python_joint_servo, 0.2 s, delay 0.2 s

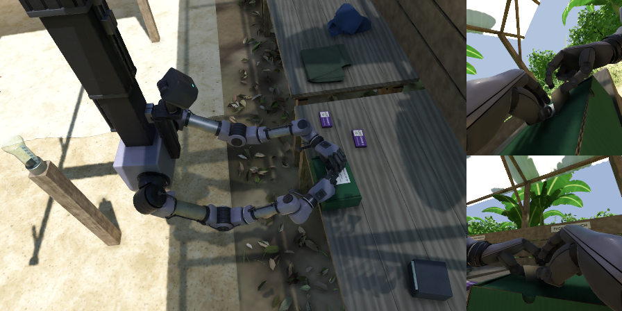R joints 39 -4 77 72 -40 -30, 746 -39 116, 46 82 -34, 62 -3 78, 18, tips 13 29 124, 22 62 125, 5 61 125, -11 40 61, -27 39 54. L joints 59 -6 47 70 -55 -67, 782 -8 92, 43 -63 -65, -36 54 -76, 5, tips 17 -40 123, 22 -60 125, 5 -60 125, -12 -60 121, -31 -61 109. Torso joints 261. Base. Camera 488 -804 1346, -10 58 -81, 99 2 -11
right.servo_j([0.687, -0.075, 1.340, 1.260, -0.696, -0.525])
right.gripper.move(0.018)
right.move_thumb(0.013, 0.029, 0.124)
right.move_index(0.022, 0.062, 0.125)
right.move_middle(0.005, 0.061, 0.125)
right.move_ring(-0.011, 0.040, 0.061)
right.move_little(-0.027, 0.039, 0.054)
left.servo_j([1.038, -0.105, 0.827, 1.217, -0.961, -1.162])
left.gripper.move(0.005)
left.move_thumb(0.017, -0.040, 0.123)
left.move_index(0.022, -0.060, 0.125)
left.move_middle(0.005, -0.060, 0.125)
left.move_ring(-0.012, -0.060, 0.121)
left.move_little(-0.031, -0.061, 0.109)
torso.move(0.261)
base.move(0.000, 0.000, 0.000)

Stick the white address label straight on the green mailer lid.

right.servo_j([0.680, -0.085, 1.399, 1.193, -0.711, -0.449])
right.gripper.move(0.013)
right.move_thumb(0.018, 0.030, 0.124)
right.move_middle(0.005, 0.063, 0.125)
right.move_ring(-0.011, 0.040, 0.066)
right.move_little(-0.027, 0.038, 0.058)
left.servo_j([1.019, -0.108, 0.827, 1.214, -0.956, -1.173])
left.gripper.move(0.040)
left.move_thumb(0.010, -0.004, 0.126)
left.move_index(0.021, -0.060, 0.125)
left.move_middle(0.005, -0.060, 0.126)
left.move_ring(-0.012, -0.060, 0.122)
